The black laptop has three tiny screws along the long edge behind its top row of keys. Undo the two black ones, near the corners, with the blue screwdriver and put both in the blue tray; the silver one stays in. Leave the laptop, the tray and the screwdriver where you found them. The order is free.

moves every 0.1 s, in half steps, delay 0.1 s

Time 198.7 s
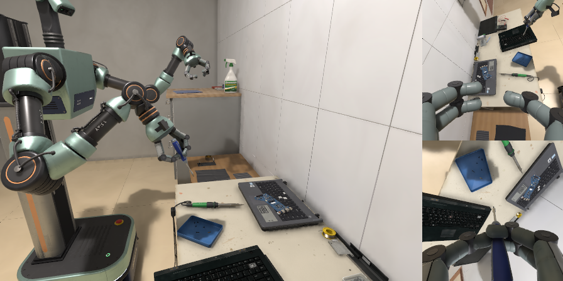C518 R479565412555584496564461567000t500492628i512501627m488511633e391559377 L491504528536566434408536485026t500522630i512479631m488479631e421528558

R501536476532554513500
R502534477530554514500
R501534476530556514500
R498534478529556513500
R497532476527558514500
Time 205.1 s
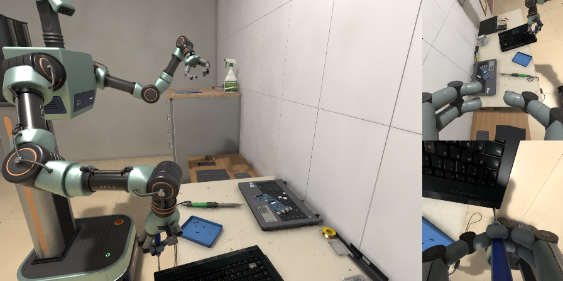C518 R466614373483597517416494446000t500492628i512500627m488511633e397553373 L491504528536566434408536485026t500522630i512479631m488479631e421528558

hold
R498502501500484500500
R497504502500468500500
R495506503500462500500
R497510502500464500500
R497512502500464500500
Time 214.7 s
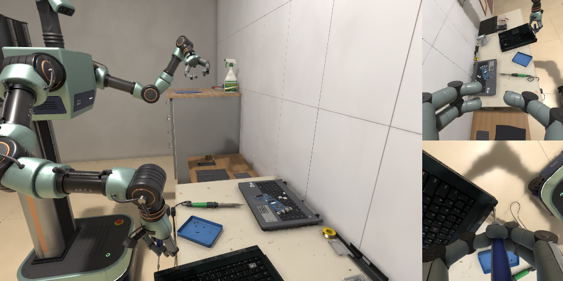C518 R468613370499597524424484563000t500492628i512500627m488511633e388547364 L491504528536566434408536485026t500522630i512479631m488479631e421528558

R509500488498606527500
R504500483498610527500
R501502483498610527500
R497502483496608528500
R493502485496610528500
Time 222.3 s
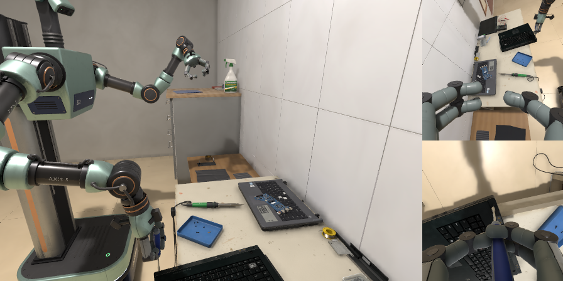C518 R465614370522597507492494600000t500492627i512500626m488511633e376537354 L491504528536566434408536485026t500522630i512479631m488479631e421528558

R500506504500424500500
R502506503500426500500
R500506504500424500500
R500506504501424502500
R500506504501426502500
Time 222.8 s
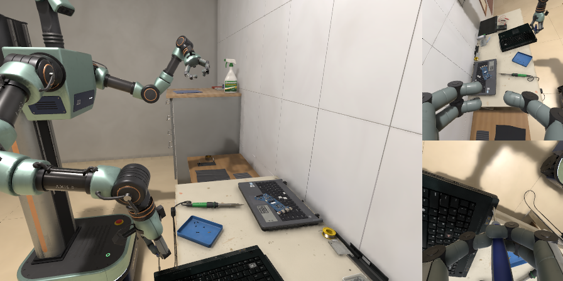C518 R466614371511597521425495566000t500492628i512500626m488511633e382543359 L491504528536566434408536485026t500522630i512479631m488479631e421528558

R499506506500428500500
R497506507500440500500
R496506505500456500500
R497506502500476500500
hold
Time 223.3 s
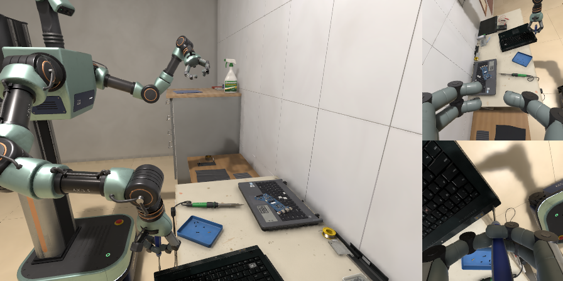C518 R466614372501597523404495526000t500492628i512500626m488511633e387547364 L491504528536566434408536485026t500522630i512479631m488479631e421528558

hold
R496502500
R496498500
R494494501
R496490500501502502500
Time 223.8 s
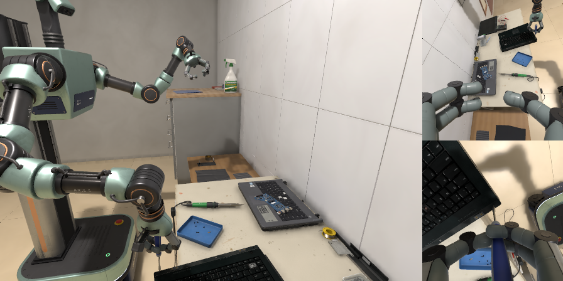C518 R466614372500597523403494525000t500492628i512500627m488511633e387547364 L491504528536566434408536485026t500522630i512479631m488479631e421528558

R500488500499520506500
R506492499497544511500
R509498495499574517500
R512502493498594523500
R511500491496604524500
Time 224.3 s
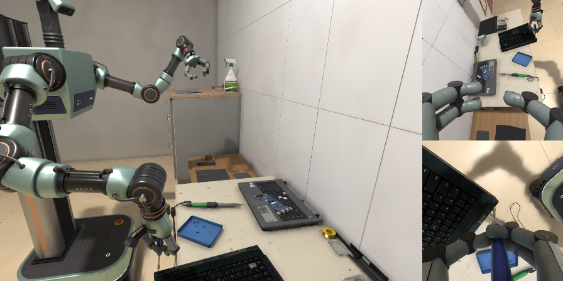C518 R468613370500597523423485562000t500492628i512500627m488511633e388547364 L491504528536566434408536485026t500522630i512479631m488479631e421528558

R509500488496604524500
R505500485496606524500
R501502486495606522500
R495500484495608522500
R491500485496606521500
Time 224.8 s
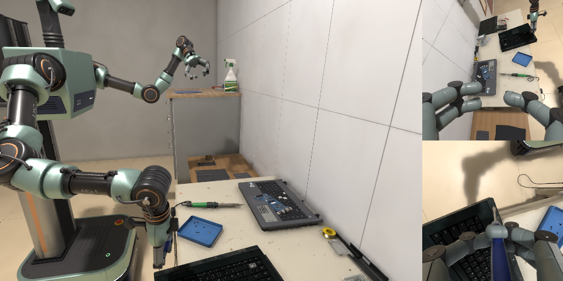C518 R470614367499598520511481597000t500492628i512500627m488511633e391548366 L491504528536566434408536485026t500522630i512479631m488479631e421528558

R488498488495606519500
R487498490495608519500
R483498492495608519500
R481498495494606518500
R481496500494604518500
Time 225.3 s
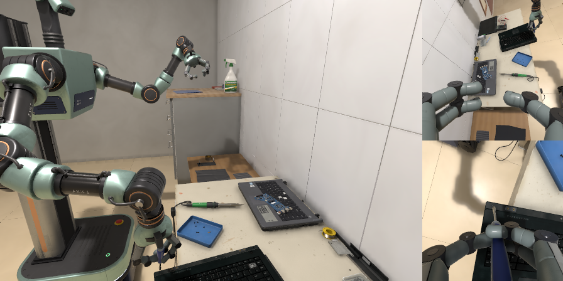C518 R466615363499599516594495535000t500492628i512500627m488511633e388546363 L491504528536566434408536485026t500522630i512479631m488479631e421528558

R480494503496604517500
R480496505497600514500
R479496508495604515500
R482494513495602515500
R486494516495602515500
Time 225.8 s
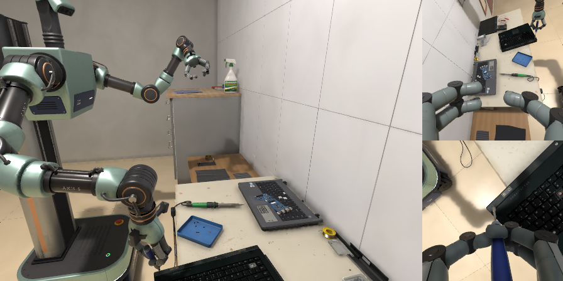C518 R462614365499599513587507451000t500492628i512500627m488511633e384544360 L491504528536566434408536485026t500522630i512479631m488479631e421528558

R487494517496602512500
R491494520496602512500
R492494521496606512500
R498494523495604510500
R500496523495606510500
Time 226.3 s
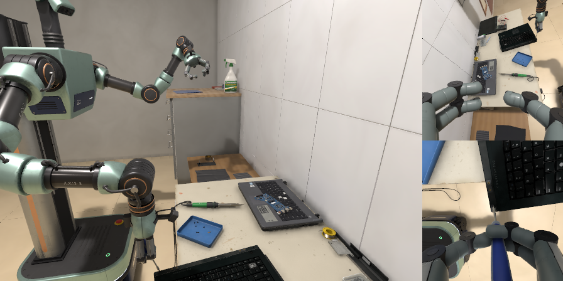C518 R459614370498600510499510400000t500492628i512500627m488511633e381544360 L491504528536566434408536485026t500522630i512479631m488479631e421528558

R505496523495610510500
R508496521495608510500
R512496519494608509500
R513496513495596508500
R510496508496572505500
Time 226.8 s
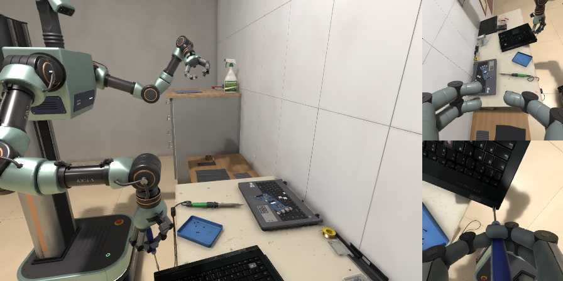C518 R462613375498600507421502439000t500492628i512500627m488511633e383549364 L491504528536566434408536485026t500522630i512479631m488479631e421528558

R505498504497544502500
R500498504498518501500
R498496501500504500500
hold
R497498499500500500500
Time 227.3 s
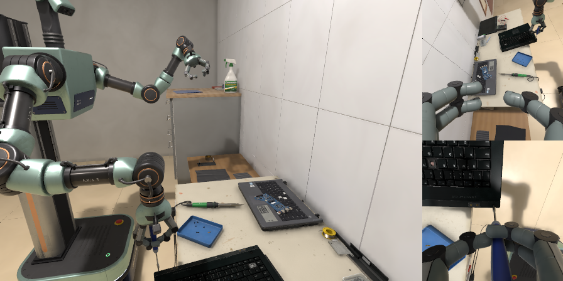C518 R463613375498600506407500463000t500492628i512500627m488511633e385551366 L491504528536566434408536485026t500522630i512479631m488479631e421528558

R498498501
R499500503
R500502504
R499504503
R498506501
R496508500
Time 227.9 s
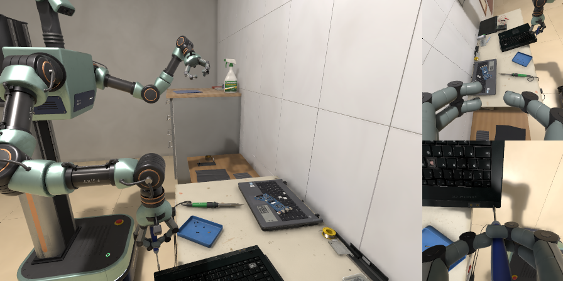C518 R463614376498600506407500463000t500492628i512500627m488511633e385552367 L491504528536566434408536485026t500522630i512479631m488479631e421528558

R494506499
R494506499
hold
hold
R496506500500496500500
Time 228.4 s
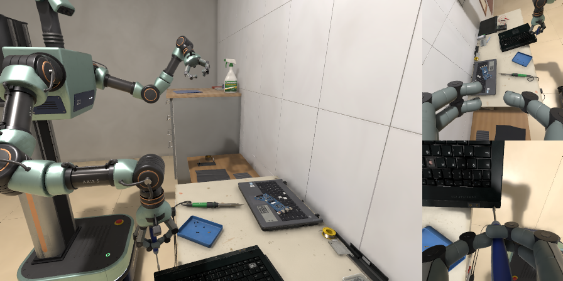C518 R463615376498600506407500463000t500492628i512500626m488511633e385552367 L491504529536566434408536485026t500522630i512479631m488479631e421528558

R493506497500476500500
R491506494501450502500
R489506493499422503500
R488506491498404501500
R488506488500400500500
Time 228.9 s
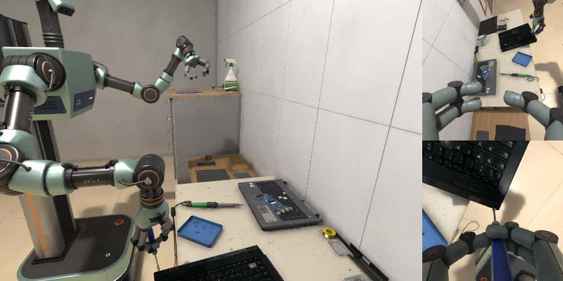C518 R462615375495600504432500427000t500492628i512500626m488511633e385552367 L491504529536566434408536485026t500522630i512479631m488479631e421528558

R491506485501398502500
R493506485499394503500
R496506486498396501500
R498506485500396500500
R502506485501398502500
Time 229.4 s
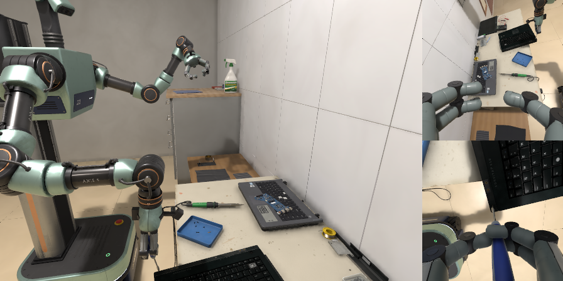C518 R460615371493600498519499402000t500492627i512500626m488511633e385552367 L491504528536566434408536485026t500522630i512479631m488479631e421528558

R503506486500396500500
R507506489500398500500
R509506492498396501500
R511506495498396501500
R511506495500398500500
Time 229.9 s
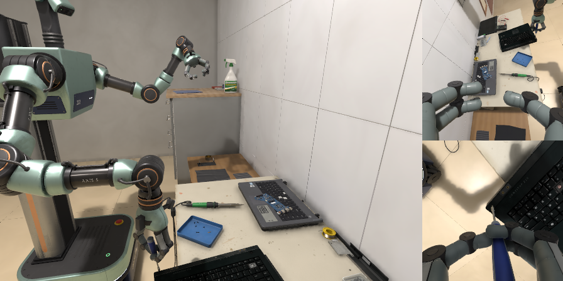C518 R463615368498600493595500468000t500492627i512500626m488511633e385552367 L491504528536566434408536485026t500522630i512479631m488479631e421528558

R511506498500396500500
R511506503498394501500
R513506506498396501500
R511506507500394500500
R508506509500394500500
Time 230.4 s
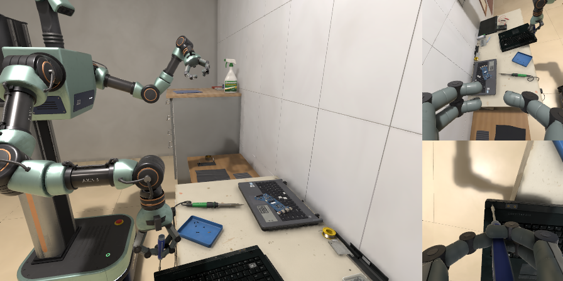C518 R467615368504600493581501559000t500492627i512500626m488511633e385552367 L491504528536566434408536485026t500522630i512479631m488479631e421528558

R506506510500394500500
R504506514500396500500
R502506515500398500500
R499506514500394500500
R497506514501396502500
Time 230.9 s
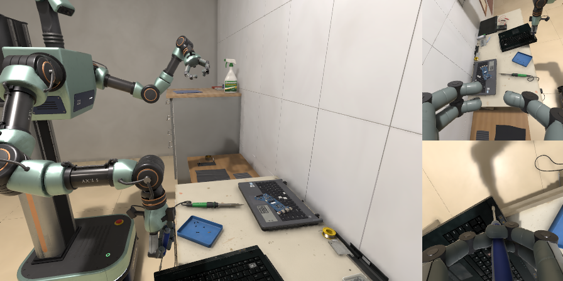C518 R469615371508600499499501600000t500492628i512500626m488511633e385552367 L491504528536566434408536485026t500522630i512479631m488479631e421528558

R493504516498396501500
R491504515500398500500i500493496m500481487
R488506512501396502500
R486504508501396502500
R484506508500398500500
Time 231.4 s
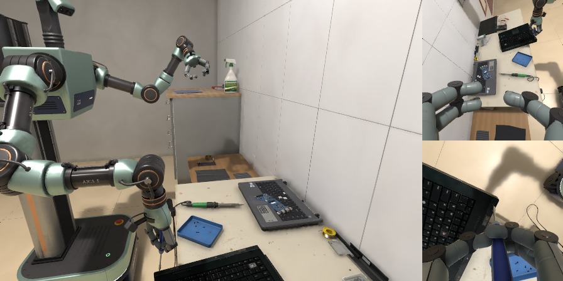C518 R467615375504600505417501556000t500492628i512500626m488511633e385552367 L491504528536566434408536485026t500522630i512479631m488479631e421528558

R484506505500412500500
R488506503499430503500
R493506500501462502500
R496506500500486500500
hold
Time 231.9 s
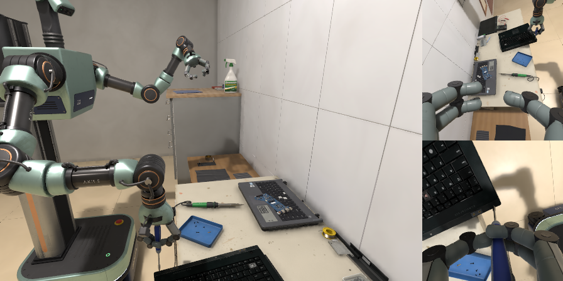C518 R465615376501600507400501510000t500492628i512500626m488511633e385552367 L491504528536566434408536485026t500522630i512479631m488479631e421528558

hold
R494502499
R494496499
R497492499
R501486502500504500500
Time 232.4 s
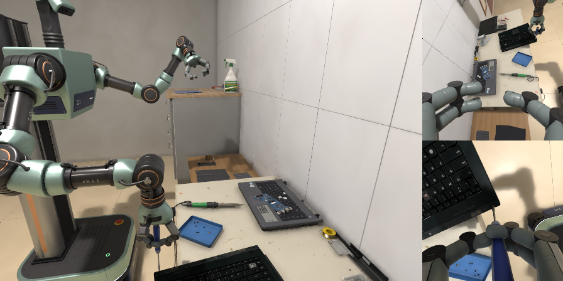C518 R465614376501600506400500509000t500492628i512500627m488511633e385551366 L491504528536566434408536485026t500522630i512479631m488479631e421528558

R506486499501522502500
R510494496500548504500
R513498494501578506500
R515498491501598506500
R513498487500608507500
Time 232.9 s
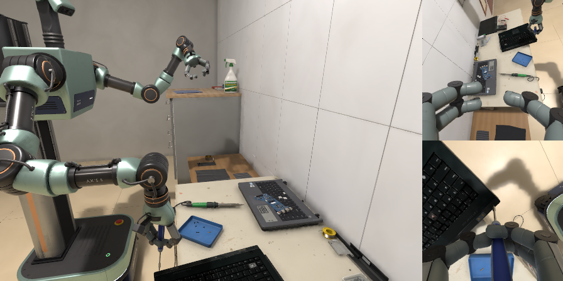C518 R468613374501600507420496560000t500492628i512500627m488511633e388552368 L491504528536566434408536485026t500522630i512479631m488479631e421528558

R511498484500610507500
R506498480500612507500
R504498479500610507500
R497498480500608507500
R495498480500612507500
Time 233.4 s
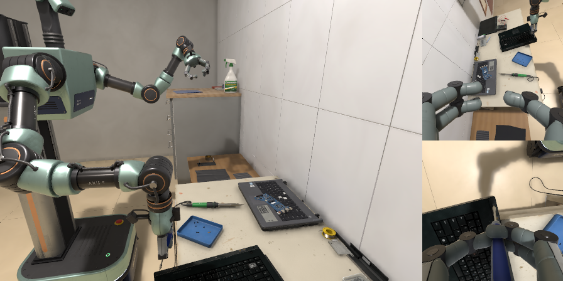C518 R470614370500600507499493600000t500492628i512500627m488511633e390551368 L491504528536566434408536485026t500522630i512479631m488479631e421528558

R488500481500614507500
R485500483501612506500
R483496487500610507500
R480496491500610507500
R478496495500612507500
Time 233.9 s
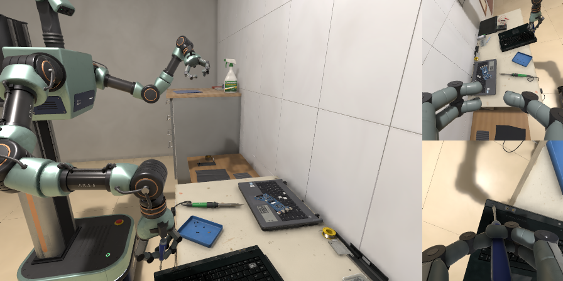C518 R467614365500600507586496551000t500492628i512500627m488511633e388548365 L491504528536566434408536485026t500522630i512479631m488479631e421528558

R477498498501608509500
R478498502500604507500
R479496508500608507500
R480496510500606507500
R482496513500606507500
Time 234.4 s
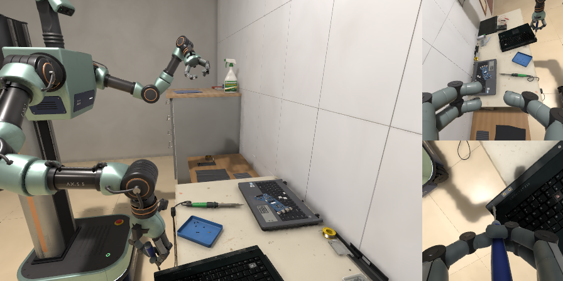C518 R462614365500600506589503455000t500492628i512500627m488511633e383545361 L491504528536566434408536485026t500522630i512479631m488479631e421528558

R486496516500604507500
R488496519500604507500
R492496521498608508500
R496494521499610510500
R502494522500612507500
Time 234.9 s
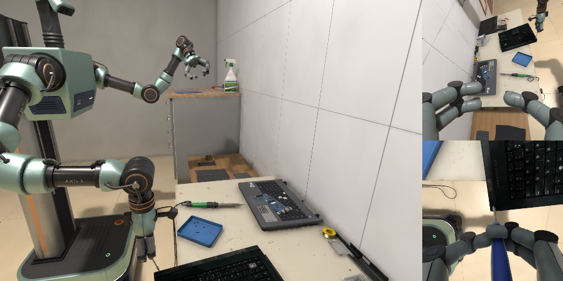C518 R459613370498600506501507400000t500492628i512500627m488511633e381545360 L491504528536566434408536485026t500522630i512479631m488479631e421528558

R506496522498612508500
R510496520498610508500
R512496516498610508500
R515496512498598508500
R511498510499576506500
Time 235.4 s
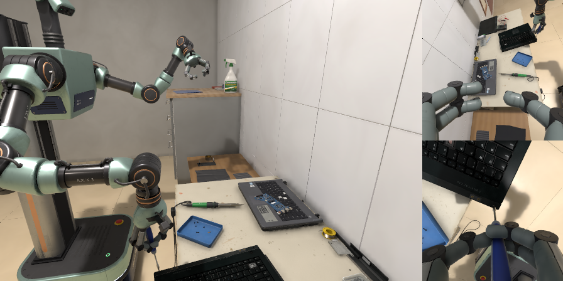C518 R462613375498600507421502439000t500492628i512500627m488511633e383549364 L491504528536566434408536485026t500522630i512479631m488479631e421528558

R508498505498544504500
R501496502498518501500
R498496501
hold
hold
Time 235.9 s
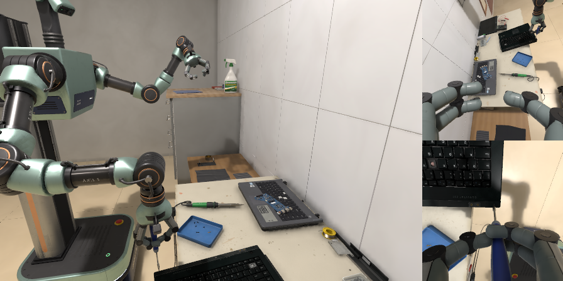C518 R463613376497600507407500464000t500492628i512500627m488511633e385551366 L491504528536566434408536485026t500522630i512479631m488479631e421528558

R498498501
R498502504
R498504504
R498504504
R497506502
R496508500
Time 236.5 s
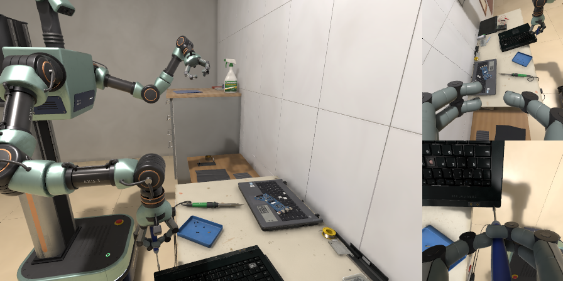C518 R463615376498600507407500464000t500492628i512500627m488511633e385552367 L491504528536566434408536485026t500522630i512479631m488479631e421528558

R494506499
hold
R494506499501484502500
R492506498501460502500
R487506494500434500500
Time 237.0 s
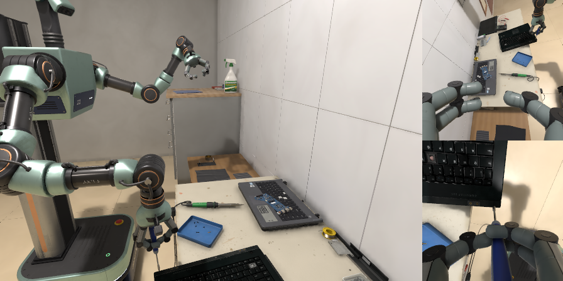C518 R463615376497600507410500456000t500492628i512500626m488511633e385552367 L491504528536566434408536485026t500522630i512479631m488479631e421528558

R486506492500412500500
R487506490501400502500
R489506486501396502500
R492506484501396502500
R495506484501396502500
